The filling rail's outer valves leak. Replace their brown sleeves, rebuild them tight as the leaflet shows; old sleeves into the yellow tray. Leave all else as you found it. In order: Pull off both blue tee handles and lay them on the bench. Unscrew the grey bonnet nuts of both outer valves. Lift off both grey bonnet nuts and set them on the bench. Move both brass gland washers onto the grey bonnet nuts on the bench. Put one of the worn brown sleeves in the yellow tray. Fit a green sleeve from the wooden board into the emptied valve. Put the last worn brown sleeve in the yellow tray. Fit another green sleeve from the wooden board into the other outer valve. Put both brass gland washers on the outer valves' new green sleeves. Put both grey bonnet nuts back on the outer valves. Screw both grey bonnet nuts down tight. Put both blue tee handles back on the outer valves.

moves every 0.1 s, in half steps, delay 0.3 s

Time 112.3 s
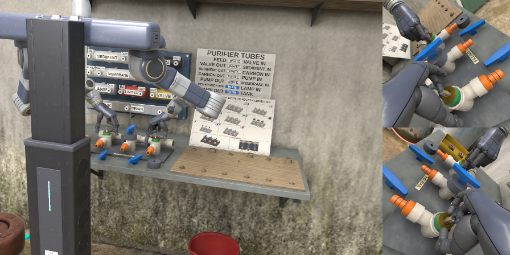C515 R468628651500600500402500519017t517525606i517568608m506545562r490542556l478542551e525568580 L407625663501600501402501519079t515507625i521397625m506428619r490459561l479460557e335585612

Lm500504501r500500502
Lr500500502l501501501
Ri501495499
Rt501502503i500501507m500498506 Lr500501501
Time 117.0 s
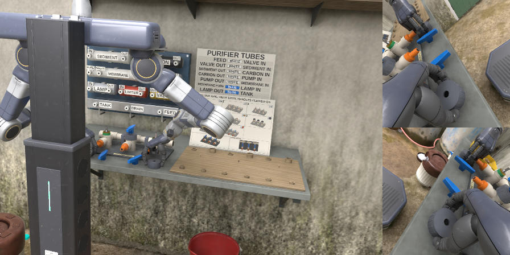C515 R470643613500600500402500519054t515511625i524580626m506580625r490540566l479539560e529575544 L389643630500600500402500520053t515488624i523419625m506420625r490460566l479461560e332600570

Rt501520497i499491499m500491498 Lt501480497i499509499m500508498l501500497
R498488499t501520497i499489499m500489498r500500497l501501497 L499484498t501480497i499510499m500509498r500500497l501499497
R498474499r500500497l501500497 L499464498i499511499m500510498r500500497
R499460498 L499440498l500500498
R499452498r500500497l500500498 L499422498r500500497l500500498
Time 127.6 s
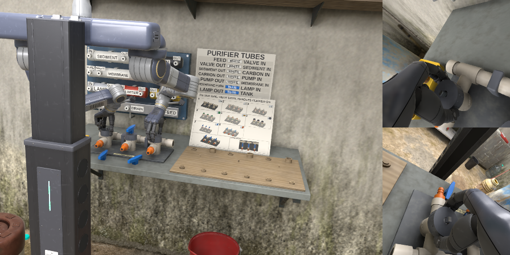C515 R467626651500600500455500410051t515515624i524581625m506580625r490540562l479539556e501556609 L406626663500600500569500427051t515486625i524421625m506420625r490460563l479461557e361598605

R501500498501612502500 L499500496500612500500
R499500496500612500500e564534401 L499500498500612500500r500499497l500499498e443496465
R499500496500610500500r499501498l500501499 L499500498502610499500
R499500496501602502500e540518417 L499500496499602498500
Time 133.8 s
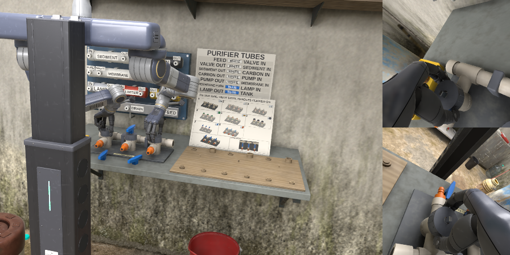C515 R467626651500600500458500409053t515514624i524582625m506581625r490540565l478539559e501556609 L406626663500600500570500429053t515488625i524420626m507420625r490460566l478461559e361598605

R499498498500576500500l500500498 L498500499500576500500l500500498
R499498496500604500500r500500497l500500498e576528433 L498500499500604500500m500511498r500500497l500500498
R501500496500612500500r500500497l500500498 L501500496500610500500i499509499l500500498e440518432
R501500498501612502500 L501500496500612500500
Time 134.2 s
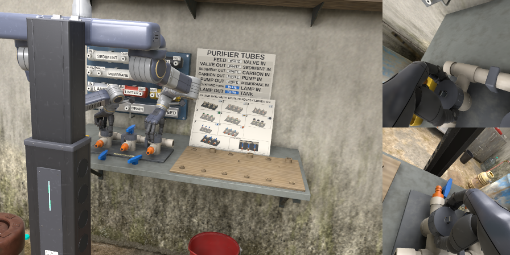C515 R468626651501600500442500418051t515515624i524581625m506581625r490540561l479540556e503557608 L406626663500600500556500417051t516487624i524421625m506421625r490460562l479460556e359598603

R499498498502610501500t503519497r500501498l500501498e560534402 L501500496500612500500t500480497r500499497l500499498e440490474
R499498498502606499500 L499500496500606500500
R499500498500600500500 L499500496499600498500
R499500496501592502500m500491498r499501499l500501499 L499500496499594498500r500499498l500499498
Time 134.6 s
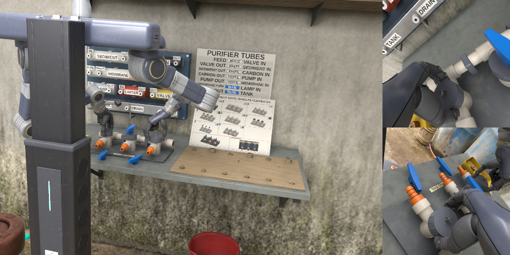C515 R468626651500600500401500490051t514514624i524580625m507580625r490540558l479540553e520565590 L406626663499600500476500403050t516487624i523421626m506421625r490460560l479460554e346602590

R497500497501586502500e504532444 L497500497498588499500
R497500497500584500500 L497500497498584501500
R497500497500584500500i499491499r500501499 L498500499498584501500r499498499
R497500497500584500500 L498500499498584499500
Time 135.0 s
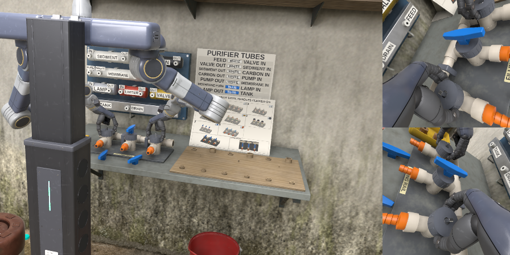C515 R468626651501600500420500560051t515514624i524580625m506580625r490541557l478541552e528570572 L406626663499600501416500446050t515486624i523421626m506421625r490459557l478459552e332594595

R498500499500588500500 L498500499498586501500
R496500499500598500500 L497500497498596501500
R496500501500606500500 L498500499498606501500e558440587
R498500501499610498500 L499500498500612500500
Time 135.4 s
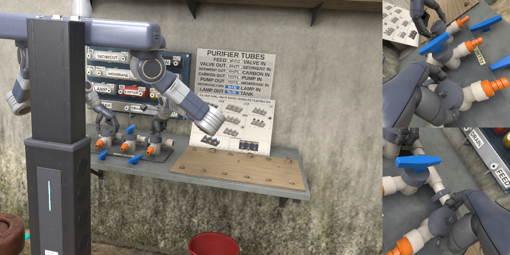C515 R468626651500600500472500596051t514514624i524580625m507580625r490542556l478542551e524579564 L406627663500600500400500507050t515486624i523421626m506421625r490457556l478458551e329584609

R498500501499614498500e419524572 L499500498500612500500
R498500499499614498500t505521497r500501499 L499500498500612500500
R498498499499608498500e431492583 L499500498501606502500
R498498499499570498500t507521497i499493499 L499498498501568502500
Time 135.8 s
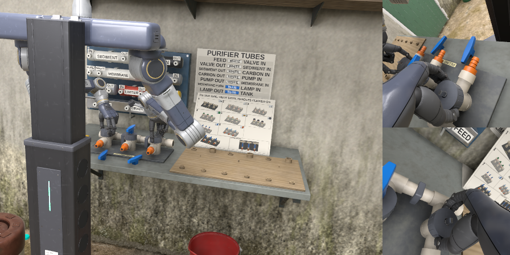C515 R468626651499600500551500586051t513513624i524578625m506579625r490542556l478542551e507593567 L406627663500600500437500578050t515487624i523421625m506421625r490457556l478458551e341572627

L499498498500524500500
R498498499498504499500
hold
Rt505517498i499494499m500493499 Lt500484498i499508499m500508498
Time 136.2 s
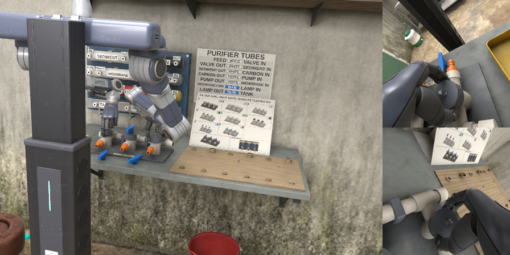C515 R468626651500600501592500539051t512513624i524579625m506579625r490543556l478542551e493593582 L406627663500600500495500600051t516487624i523421626m506421625r490457556l478458551e358563636

R498498501500496500500t502507500i500498500m500497500 L499498498500496500500t500494500i500503500m500503500
R498498501500492500500t500499500i500501500m500501500 L499500498500492500500t500501500i500499500m500499500
R498498501498488499500t500498500i500502500m500502500 L499500498502490499500t500502500i500498500m500498500
R499500498498482499500t500497500i500503500m500503500 L499500498502484499500t501503500i500497500m500497500
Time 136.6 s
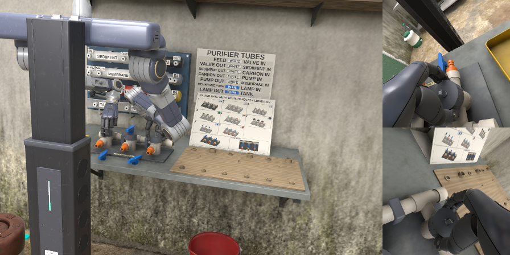C515 R468626651500600501592500539051t514513624i524579625m506579625r490543556l478542551e493593583 L406627663500600500495500600051t516487624i523421626m506421625r490457556l478458551e359563636

R499500498498450499500t500496500i500504500m500504500 L499500498500450500500t501504500i500496500m500496500e461512489
R501500496498412499500t501496500i500505500m500505500r500499502l500499503e556504437 L499498498500412500500t500504500i500495500m500494500r500501502l500501501
R500500494500394500500r500498506e567496425 L499498496500394500500i500496500m500496500r500502506l501502505
R498500494500390500500t501499500r500499504l501498506 L499498496502390499500r500502504l500502504
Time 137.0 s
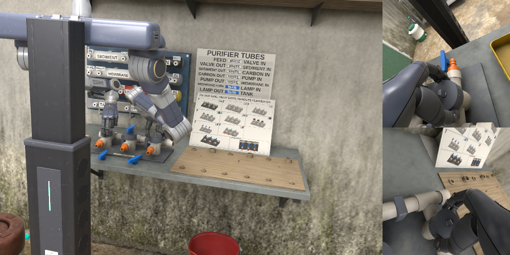C515 R468626651500600500586500552057t513510624i524582625m506582625r490543556l478542551e494593581 L406627663500600500481500598057t516490625i524419626m506418626r490457556l478458551e356564635

R499500496500390500500t501500500r500499507e577464450 L499498498502390499500r500501507l501501506
R499500498498392501500l500500503 L499498498499392498500r500501505
R501500498499400502500r500499505l500500502 L499500498499400498500r500501505l501501504
R501500498499408502500r500500502 L499500498501408498500r500500502l500500502
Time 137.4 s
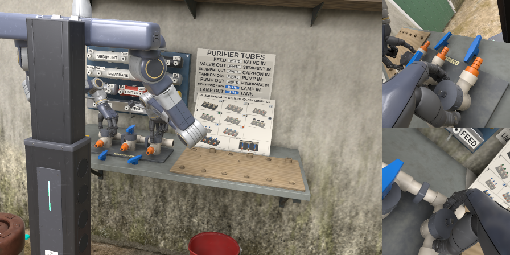C515 R467626651501600500522500598064t514507624i524586625m506586625r490541560l478540556e508593566 L406627663499600501416499554064t515493624i524414626m506414626r490459560l478460555e339573625

R504500499501414502500 L501498498502414499500t500499500r500500501l500500501e485538436
R502498499501416502500l500500501 L501498498500416500500
R500498500501416502500 L499498498500416500500
R500498500498410501500 L499500498500412500500
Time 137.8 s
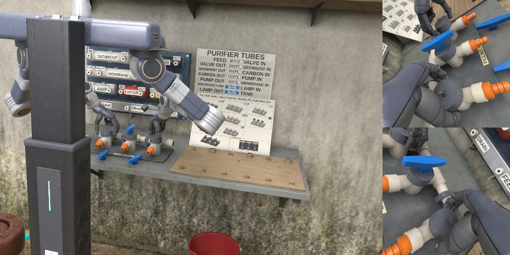C515 R467627651501600500450501586064t515507624i524586625m506586625r490540566l478540559e524579564 L406627663500600500402500482065t515493624i524414626m506414626r490460566l478461559e329585607

R500498500498404501500 L499500498500406500500
R498496501501398502500 L499500498500400500500
R498498501501394502500e453470595 L499500498501394502500e569528494
R498498499500392500500 L499502498499390502500
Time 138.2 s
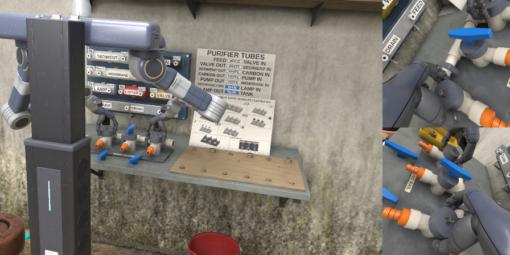C515 R468627651501600500407501536064t515507624i524586625m506586625r490540566l478540559e527570574 L406627663500600500434500425064t515493624i524414626m506414626r490460566l478461559e332594594

R498498501500390500500 L498502499499390502500e560496555
R498500499500390500500 L497502497501390502500
R498498499501392498500e417462577 L498500499501390502500e571476575
R499498498501420498500 L501498496499420502500
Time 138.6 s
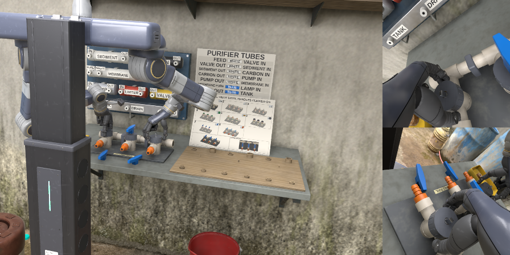C515 R468626651500600500410500456064t515507624i524586625m506586625r490540566l478540559e517564593 L407627663501600500510499401064t515493624i524414626m506414626r490460566l478461559e346601591

R501498498499466498500 L503496495499466502500
hold
hold
R499498498 L499500498
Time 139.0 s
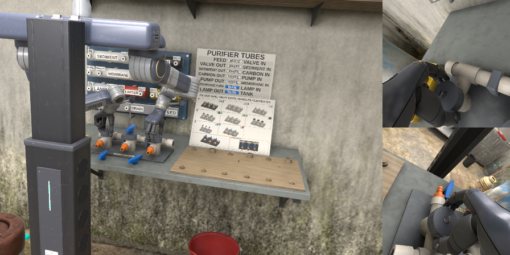C515 R467626651499600500457500410064t515507624i524586625m506586625r490540566l478540559e502557609 L406627663500600501570500428064t515493624i524414626m506414626r490460566l478461559e360598604

L499500498500500500500
Rt500505500i500495500m500495500 Lt500495500i500504500m500505500
L499500498
Rt500505500i500495500m500495500 Li500504500m500505500
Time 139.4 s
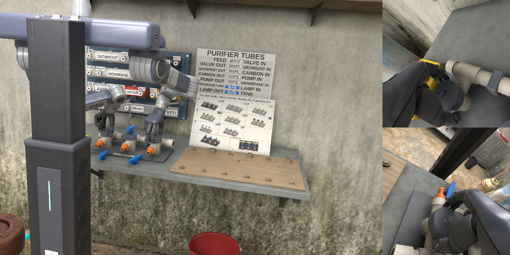C515 R468626651500600500457500410064t515507624i524586625m506586625r490540566l478540559e501557609 L406626663500600500570500429064t515493624i524414626m506414626r490460566l478461559e361597605

Rt500505500i500500501m500495500 Lt499496500i500505500m500505500
Rt500504500i500501500m500495500 Lt499496500m500505500
Rt500504500m501500500 Lt500501500i500501500m500500499
Ri500498500m500498500 Lt500493500i500503500m500503499r500500499
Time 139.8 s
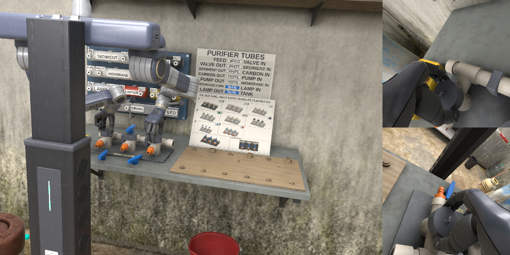C515 R467626651500600500457500410055t515512624i524582625m506582625r490540566l478540559e501557609 L406627663500600500570500429055t516488624i524418626m506419626r490460566l478461559e361597605

Rt501510499i499494500m500494499r500500498l501500498 Lt501486498i499506499m500507498r500500497l501500497
Rt501517497i499490499m500489497r500500497 Lt501480497i499509499m500510498
Rt501518497l501500497 Lr500500497
R499500498500510500500t501519497i499490499m500488497r500500497 L498498499500510500500t501481497i499510499m500511498r500500497l501499498
R499500498500552500500r500500497l500500498 L498498499500552500500t501481497l501499498
R501500496502592499500l500500498e569526444 L498500499500592500500r500500497l500500498e436520446
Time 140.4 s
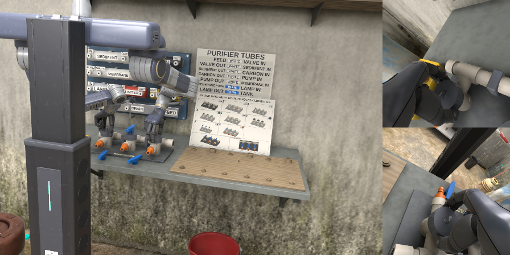C515 R468626651500600500457500410051t515515624i524582626m506580625r490540564l479540558e501557609 L406627663500600500570500429051t516486624i524420625m506420625r490460563l479461557e361597605

R501500496502608499500r500500497l500501498 L499500498500608500500t500480497r500499497l500500498
R499500498500612500500e574536413 L499500498500612500500e439512437
R499500498501612502500t503519497r500501497l500501498 L499500496500614500500r500499497l500499498
R499500498501610502500e554534402 L499500496500610500500e433480493
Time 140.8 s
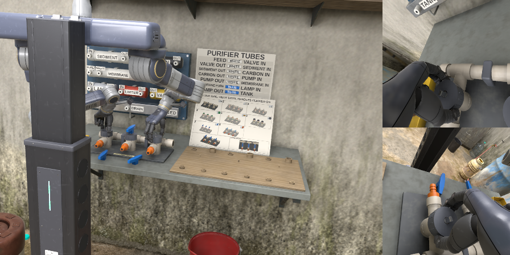C515 R468626651501600500427501432050t514515624i524581625m506580625r490540561l479540555e509560603 L406627663500600500539500408051t516487624i523421626m506421625r490460561l479460555e353600598

R499500498501604502500 L499500498500602500500
R497500497500596500500r499501498l500501498 L499500496499596498500r500499499l500499499
R497500497500588500500e521508444 L499500496498590499500
R497500497500582500500 L498500499498584499500
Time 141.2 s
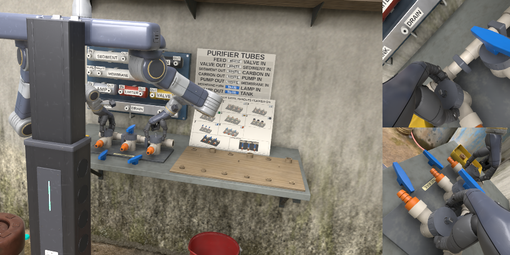C515 R468626651501600500401501511050t515515624i524581625m506580625r490541558l478541553e524568582 L406627663499600500456500410051t516487624i523421626m506421625r490459557l478459552e339600590

R497500497500580500500m500490498r500502499 L498500499498582499500
R497500497501582502500 L498500499498582501500
R498500499500586500500 L499500498498584501500
R496500499500590500500 L499500498498590501500
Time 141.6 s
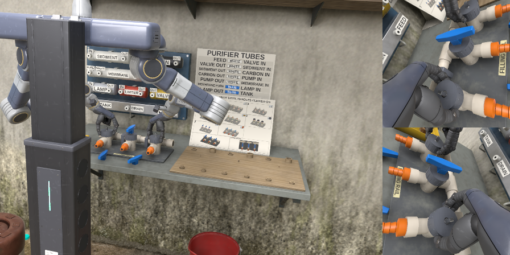C515 R468626651501600500430501572050t515515624i524581625m506579625r490542556l478542551e529570569 L406627663499600501409500459051t515486624i523421626m506421625r490458556l478458551e328589600

R496500501500600500500 L497500497500602500500
R498500501499610498500 L498500499500610500500e567442584
R498500501499612498500 L499500498498610501500
R498500501499612498500e418520575 L499500498500610500500
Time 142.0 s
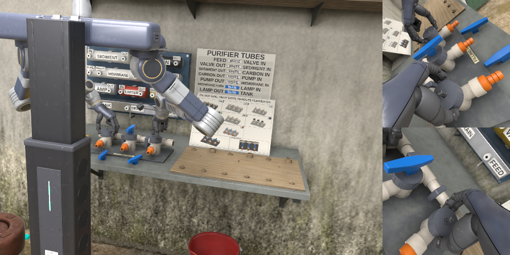C515 R468626651499600500488500599050t514514624i524580625m506579625r490543556l478542551e521583564 L406627663499600500403499523051t515487624i523421626m506421625r490458556l478458551e331580615

R499500498499614498500t506521497i500494499m500492498 L499500498500612500500
R498500499499596498500 L501498498501594502500
R498500499499550496500 L501498498501550502500
R498498499499514498500t507522496
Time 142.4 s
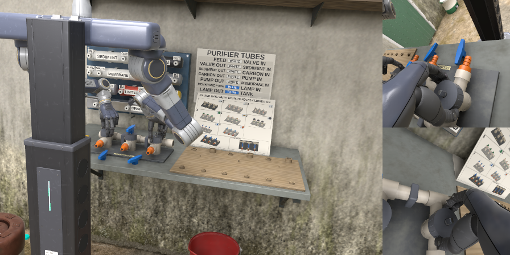C515 R468627651499600500566501575050t512513624i524579625m506578625r490543556l478542551e502593574 L406627663500600500453500588051t515487624i523421626m506421625r490458556l478458551e348568632

hold
R498500501498500499500
Rt507520497i499492499m500490498
hold
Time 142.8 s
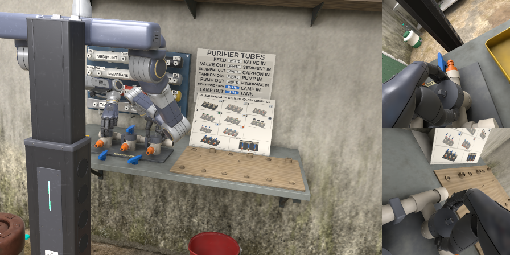C515 R468627651500600501592500539050t513514624i524580625m506579625r490543556l478542551e493593582 L406627663500600500495500600051t516487624i523421626m506421625r490458556l478458551e359563636

Rt504512499i499495500m500494499e504494507 Lt499488499i500505500m500506499
R500498500500496500500t500502500i500499500m500499500 L499498496500496500500t500498500i500501500m500501500
R500498500500490500500t500499500i500501500m500501500 L499498496500490500500t500501500i500499500m500499500
R498500501498488499500t500498500i501503500m500503500 L499500498502488499500t500502500i500497500m500497500e490498501
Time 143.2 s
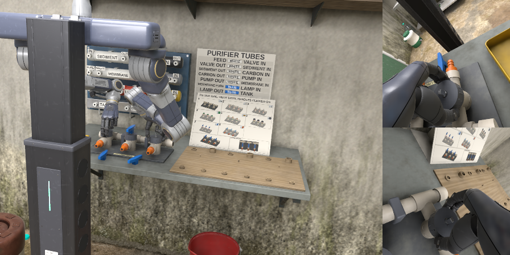C515 R468627651500600500592500539050t514514624i524580625m506579625r490543556l478542551e493593583 L406627663500600500495500600051t516487624i523421626m506421625r490458556l478458551e359563636

R499500498498472499500t500498500i500505500m501504500 L499500498502472499500t501503500i500496500m500496500
R501500498498434501500t501495500i500506500m501506500r500499501l500499501e545502455 L498500499500434500500t501505500i500494500m500494500r500501501l500501501
R501500496498402501500t501495500i500503500m501504500r500499502 L498500499499404498500t500503500m500495500r500500503l501502503
R500500494499392498500t501496500r500498506l501498505e572488428 L499498496501392498500r500501504l500501503e411548445
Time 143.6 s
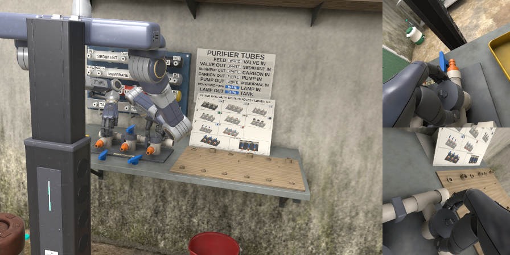C515 R468626651500600501590500544055t513511624i524581625m505581625r490543556l478542551e495593582 L406627663500600500489500599055t515490625i524420626m506420626r490458556l478458551e357563636

R498500494500390500500t501499500r500499504l501499503 L499498496502390499500t499500500r500501507l501501505
R499500496500390500500r500498507l501499506e584450458 L499498498500392500500
R499500498500394500500t500501500r500499505 L500498500499396498500r500501504l501501504
R503502497500404500500t500501500l500499504 L500498500499404498500r500500502l500500502e459544427
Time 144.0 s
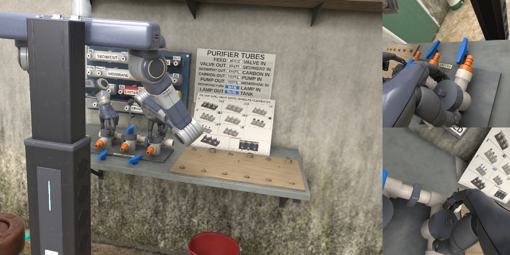C515 R468627651500600500545500589065t514506624i524586625m507586625r490542558l478541553e507592569 L406627663500600500431500572064t516493625i524414626m506414625r490459559l478460554e341571627

R503500497499412502500r500500502 L501498498500412500500l500500502
R502498499499416502500 L501498498500418500500r500500501l500500501
R502498501501418502500 L499500498502420499500
R501498502501418502500 L499500496500418500500
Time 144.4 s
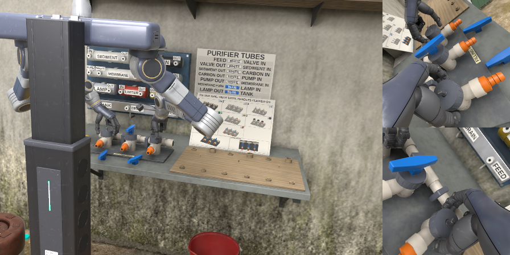C515 R467627651501600500467500594064t515507624i524586625m507586625r490540565l479539559e524579564 L406627663500600500400500501065t515493625i524414626m506414625r490460565l479461559e328582610

R498496501501414502500 L499500498500414500500
R498498499500408500500 L499500498501408502500
R500498500500400500500 L499500498501402502500
R500498500500394500500e450472597 L499500498500396500500e570528496
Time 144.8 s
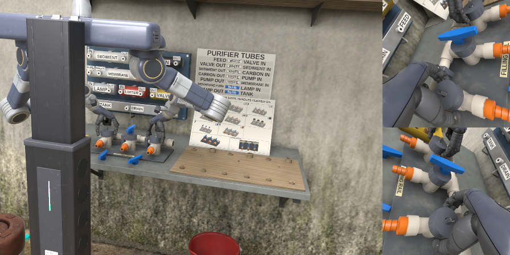C515 R468627651501600500417501556064t515507624i524586625m507586625r490540566l478539559e529568572 L406627663500600500419500442065t515493625i524414626m506414625r490460566l479461559e329591597

R498500499500392500500 L498502499498392501500
R498498501500392500500 L498502499499390502500e563496556
R498498499499392498500 L499502498499390502500
R499498498501392498500e416464575 L499500498501392502500
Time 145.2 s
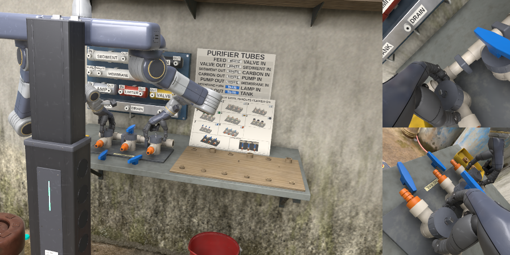C515 R468627651500600500401500484064t515507624i524586625m507586625r490540566l478539559e521564589 L407627663501600500480500402065t515493625i524414626m506414625r490460566l479461559e342601590

R501498498499424498500 L501498496501424502500
R501498498499470498500 L501496496499468502500
L501498496499494502500
hold
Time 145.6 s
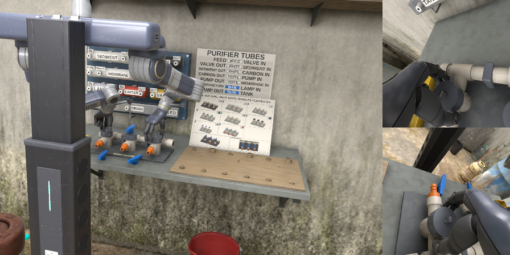C515 R467627651499600500446500416064t515507624i524586625m507586625r490540566l478539559e504557607 L406627663501600500560499420065t515493625i524414626m506414625r490460566l479461559e357599602

hold
R499500498500500500500
Rt500505500i500495500m500495500 Lt500496500i500504500m500505500
hold
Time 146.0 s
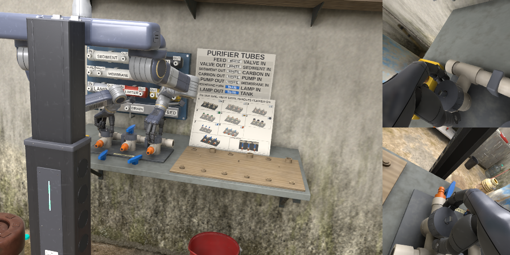C515 R468627651500600500457500410064t515507624i524586625m507586625r490540566l478539559e501556609 L406627663500600501571500429065t515493625i524414626m506414625r490460566l479461559e360597605

Rt500505500i500495500m500495500 Lt500496500i500504500m500505500
R499498498t500505500i499500500m500495500 Lt500496500i500505500m500505500
Rt500504500m500495500 Lt500496500m500505500
Rt500504500m499500500 Lt500496500i500501500m500501500
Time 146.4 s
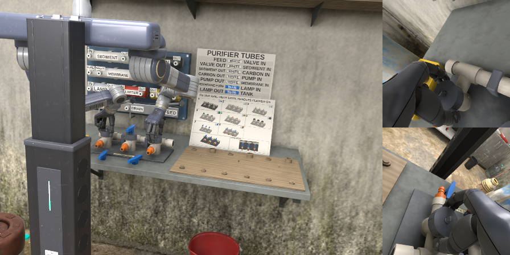C515 R468627651500600500457500410057t515510624i524583625m507582625r490540566l478539559e501556609 L406627663500600500570500429059t515491625i524417626m506417626r490460566l479461559e360597605

Rt500507500i500495500m500496499 Lt500498500i500501500m500502500
Rt501520497i499488499m500489497r500500498l501501498 Lt501484498i499508499m500508498r500500498l500500498
Rt503532492i499482498m500482495r500500497 Lt502472494i499515498m500515496r500500497
Rt503533491i499482497m499482495l501500497 Lt502466492i498518497m500518495l501500497
R499498498500514500500t503534491i499481497m499480495r500500497l500500498 L499500498500514500500m500517495r500500497
R499498496500554500500r500500497l500500498 L498500499500556500500t503465491i498520497m500519495r500500497l501499498e458510473
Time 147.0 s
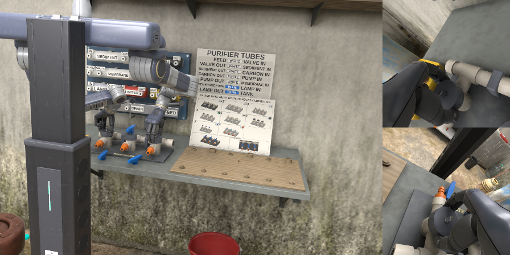C515 R468627651500600500457500410051t515515625i524582625m506581625r490540565l479539559e501556609 L406627663500600500570500429052t515487625i524420626m506420626r490460566l479461559e360597605

R499500496502592499500i498481497l500500498 L498500499500592500500l501500498
R501500496500606500500t503534490m500482495r500500497l501501498e578530426 L499500496500606500500i499519496r500500497l500500498e434518434
R501500498500608500500 L499500496500608500500
R499500498500608500500r500501497l500501498e566532407 L499500498500610500500r500499497l500500498e440496462
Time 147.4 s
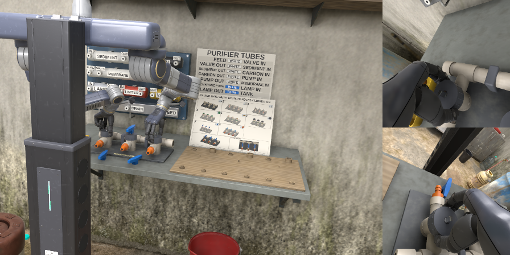C515 R468627651500600500441500419049t515516625i524581625m506579625r490540562l479540556e505558606 L406627663500600500555500417050t515486625i523421626m506422625r490460562l479461556e356598602

R499500496501608502500 L501500496500608500500
R499500496501602502500e543522414 L499500496500602500500e430462523
R499500496500596500500r499501498l500501498 L499502496499596498500r499499499l500499499
R497500497500590500500e516520441 L499502496498590499500
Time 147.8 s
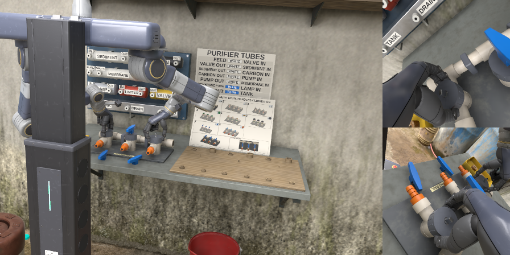C515 R468627651501600500401501489049t514515624i524580625m507579625r490540559l479541554e521565588 L406627663499600500476500403050t516486625i524421625m506422625r491460559l479461554e342601590

R497500497500584500500e487554443 L499502496498586501500
R497500497500584500500t505535490i498483497r500502499e469570451 L499502496498586501500r500499499l500499499
R497500497500586500500 L497502497498586499500
R496500499499586498500 L497502497498588499500
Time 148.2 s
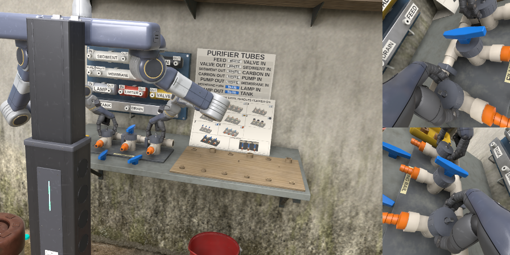C515 R468627651500600500420500560049t514515624i524580625m507579625r490541556l478542551e529569571 L406627663499600500417500444049t515486625i524421625m506422625r490459557l479460552e329591598

R496500499499594498500 L497500497500596500500
R496500499499604498500 L497500497498604501500
R496500499499608498500 L497500497498608501500
R496500501499610498500e424530560 L499500498498608501500e583444575
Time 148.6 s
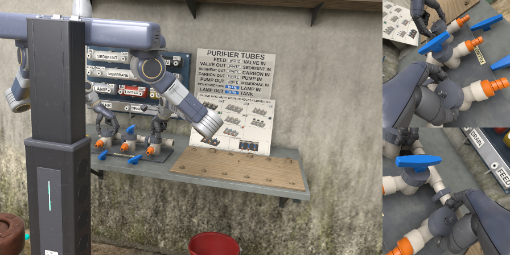C515 R468627651500600500472500596049t514515624i524579625m506579625r490543556l478542551e521583562 L406627663500600500400500507049t515486625i524421625m506422625r490458556l478459551e328581612

R498500499499600498500 L499500498498600501500
R498500499499588498500t508536490 L499500496500588500500
R498498499499566498500e463490557 L497500497501564502500
R498498499499542496500t513536490 L495500497501540502500
